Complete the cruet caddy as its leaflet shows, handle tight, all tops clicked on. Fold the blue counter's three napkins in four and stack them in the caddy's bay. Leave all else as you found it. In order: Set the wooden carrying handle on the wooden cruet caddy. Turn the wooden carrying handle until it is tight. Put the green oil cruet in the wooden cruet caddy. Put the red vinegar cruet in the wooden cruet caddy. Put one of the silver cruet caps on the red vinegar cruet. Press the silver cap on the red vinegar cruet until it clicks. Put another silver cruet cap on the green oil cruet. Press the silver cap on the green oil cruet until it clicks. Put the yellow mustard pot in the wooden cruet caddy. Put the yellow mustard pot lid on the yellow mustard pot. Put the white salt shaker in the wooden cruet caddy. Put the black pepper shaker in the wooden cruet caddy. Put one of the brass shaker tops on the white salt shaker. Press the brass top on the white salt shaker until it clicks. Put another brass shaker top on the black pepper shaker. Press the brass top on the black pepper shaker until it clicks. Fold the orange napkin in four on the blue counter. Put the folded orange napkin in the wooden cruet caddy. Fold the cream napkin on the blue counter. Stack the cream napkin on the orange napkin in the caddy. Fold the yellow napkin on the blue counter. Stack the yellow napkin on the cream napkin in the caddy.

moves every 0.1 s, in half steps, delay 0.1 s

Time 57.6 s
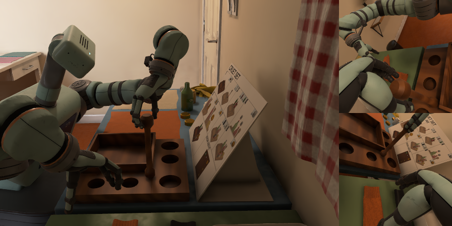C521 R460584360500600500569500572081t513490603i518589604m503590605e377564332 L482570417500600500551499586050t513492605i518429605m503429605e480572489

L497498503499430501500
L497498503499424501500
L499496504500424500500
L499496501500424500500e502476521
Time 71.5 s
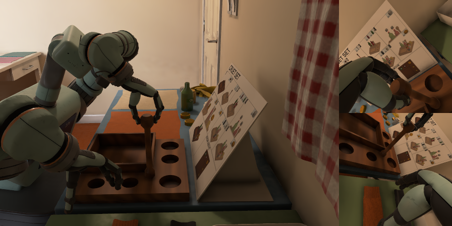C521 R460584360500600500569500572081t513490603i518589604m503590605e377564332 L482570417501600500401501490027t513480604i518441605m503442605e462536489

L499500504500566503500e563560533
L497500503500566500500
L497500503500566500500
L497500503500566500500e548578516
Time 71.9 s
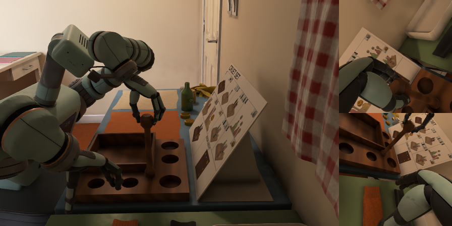C521 R460584360500600500569500572081t513490603i518589604m503590605e377564332 L482570417500600500408500539027t514480604i518441605m503442605e474548496

L499500501500566500500
L499500501499568501500
L497500503500568500500
L497500503500566500500e517568494
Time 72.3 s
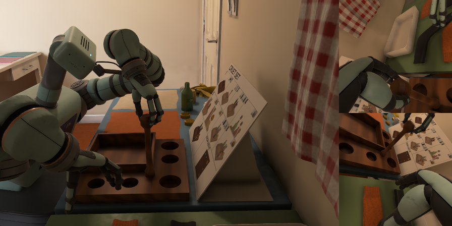C521 R460584360500600500569500572081t513490603i518589604m503590605e378565332 L482570417500600500438500579027t513480604i518441605m503442605e481563498

L497500503501566501500
L497500503500566500500t500481494
L497500503500566500500e501546479
L497500503500566500500
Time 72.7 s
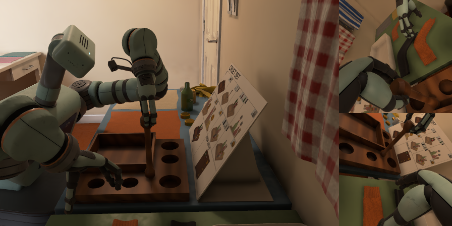C521 R460584360500600500569500572081t513490603i518589604m503590605e377564332 L482570417500600500484500599027t513480604i518441605m503442605e482574495

L497500503500566500500
L497500503500568500500
L499500501500568500500
L497498503500566500500e484494462
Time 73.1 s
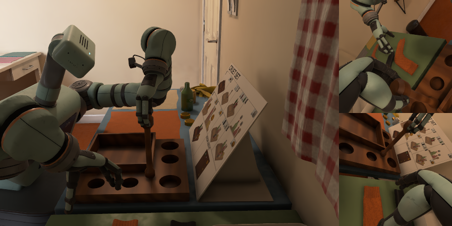C521 R460584360500600500569500572081t513490603i518589604m503590605e377564332 L482570417500600499534501594027t512481604i518441605m503442605e480576490

L497498503500566500500
L499500501501562499500
L497498503501548499500e483464480
L497498503500534500500
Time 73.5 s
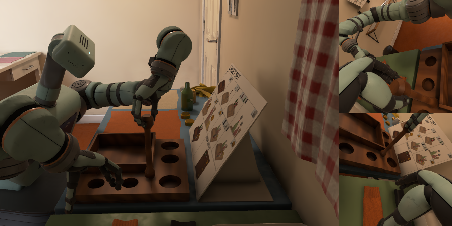C521 R460584360500600500569500572081t513490603i518589604m503590605e377564332 L482570417500600500571500570027t512481604i518441605m503442605e477570483

L497498503500516500500
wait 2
Lt501482496i500512497m500506498
Lt501492499i500506499m500503499
Lt500501500i500499500m500499500
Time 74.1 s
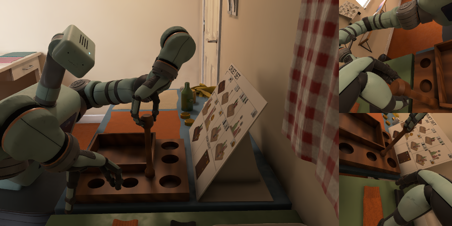C521 R460584360500600500569500572081t513490603i518589604m503590605e377564332 L482570417500600500576500565028t512482604i518441605m503442605e476568482

hold
Lt500501500i500498500m500498500
Lt500501500i500498500m500497500
Lt500503500i500496500m500496500
Lt501509500i500491500m500490500
Lt501507500
hold
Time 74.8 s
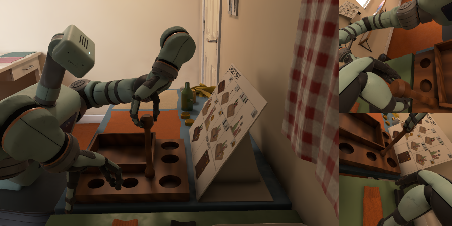C521 R460584360500600500569500572081t513490603i518589604m503590605e377564332 L482570417500600500576500565042t512488604i518434605m503434605e476568483

hold
hold
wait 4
Le496508487
L499498504500496500500
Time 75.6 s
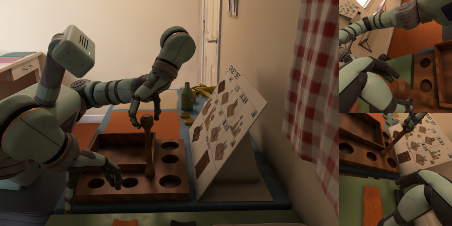C521 R460584360500600500569500572081t513490603i518589604m503590605e377564332 L482570417500600500576500565049t513491604i518430605m503430605e476569482

L497496503500488500500
L497494503500478500500
L497496503500470500500e512512520
L499496504500458500500
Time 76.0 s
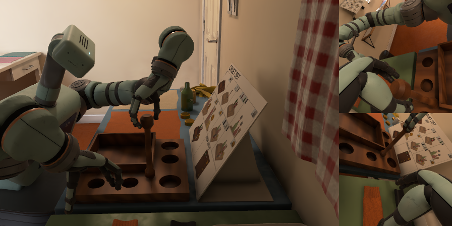C521 R460584360500600500569500572081t513490603i518589604m503590605e377564332 L482570417500600500567500574049t513491604i518430605m503430605e477571484

L499496504499444499500
L497498503499434499500
L499498501499430501500
L499496501499428501500e510502527
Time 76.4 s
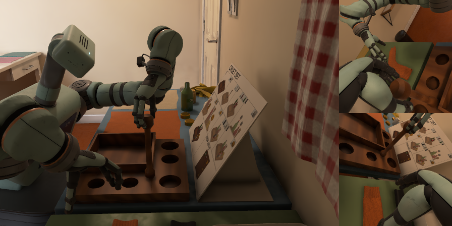C521 R460584360500600500569500572081t513490603i518589604m503590605e377564332 L482570417501600500528500596049t513491604i518430605m503430605e481574492

L497496503500428500500
L497496503500430500500
L497498503500430500500
L497496503500428500500e494460511
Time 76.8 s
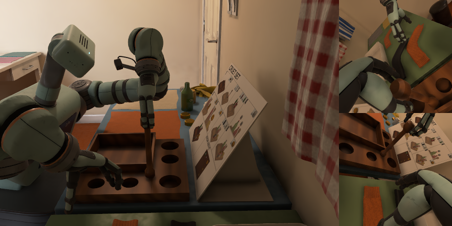C521 R460584360500600500569500572081t513490603i518589604m503590605e377564332 L482570417500600500474500597049t513491604i518430605m503430605e482568498

L497496503499428501500
L497496503500430500500
L499496501499430499500
L499496501499428499500
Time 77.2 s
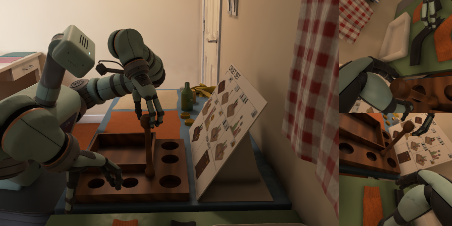C521 R460584360500600500569500572081t513490603i518589604m503590605e377564332 L482570417500600501427500569049t513491604i518430605m503430605e478555499

L497496503500428500500
L497496503500428500500e456440471
L497496503500428500500
L499496501499428499500
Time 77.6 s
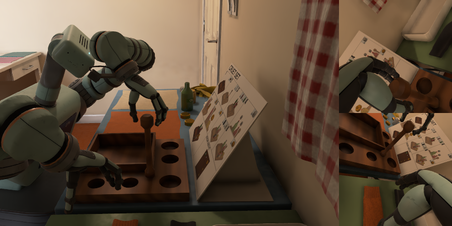C521 R460584360500600500569500572081t513490603i518589604m503590605e377564332 L482570417500600501402500520049t513491604i518430605m503430605e467540493

L499496501499430499500
L497496503500436500500
L497496503500450500500e460488458
L499496504499468499500
